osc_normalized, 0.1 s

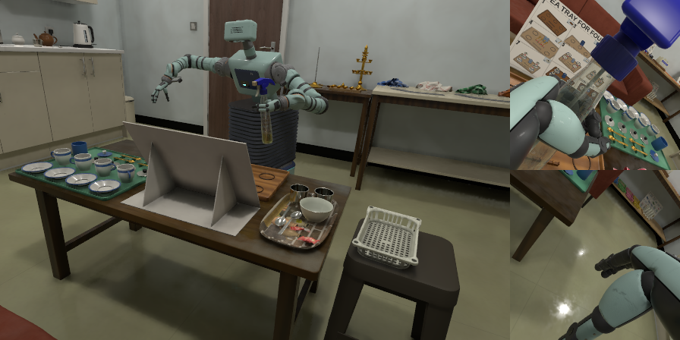R 545 -390 170, 0 0 -100, 100 0 0, 81, tips 13 -10 103, 18 89 104, 3 90 105. L 662 422 271, 46 -88 -14, -85 -48 19, 0, tips 6 -25 104, 15 -25 80, 5 -26 65. Base. Camera 1710 1252 497, -74 -57 -36, -62 78 6

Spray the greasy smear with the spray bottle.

[0.015, 0.031, 0.003, 0.044, 0.004, -0.028, -1.00, 0.001, 0.018, 0.003, 0.000, -0.018, 0.003, 0.000, -0.015, 0.000, 0.000, -0.057, -0.013, 0.004, 0.014, -0.007, 1.00, 0.000, 0.000, 0.000, 0.000, 0.000, 0.000, 0.000, 0.000, 0.000, 0.000, 0.000, 0.000]
